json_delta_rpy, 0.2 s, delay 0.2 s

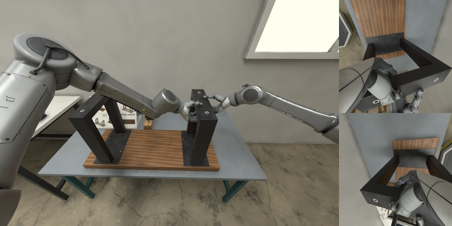R 697 -225 1095, 67 74 0, 0 -1 -100, 32, tips 16 36 132, 25 83 136, 7 84 136, -11 84 131. L 628 -181 1091, 43 -90 1, 0 2 100, 32, tips 16 -31 133, 26 -79 136, 6 -80 136, -12 -80 131. Base. Head -2 37. Camera 147 -7 1431, 79 -3 -61, -4 -100 0

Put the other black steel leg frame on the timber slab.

{"right": {"position": {"x": 0.4, "y": 0.0, "z": 0.6}, "grip": 0.16}, "left": {"position": {"x": 0.0, "y": 0.0, "z": 1.1}, "rotation": {"roll": -0.1, "pitch": 0.2, "yaw": 0.0}, "grip": 0.16}}
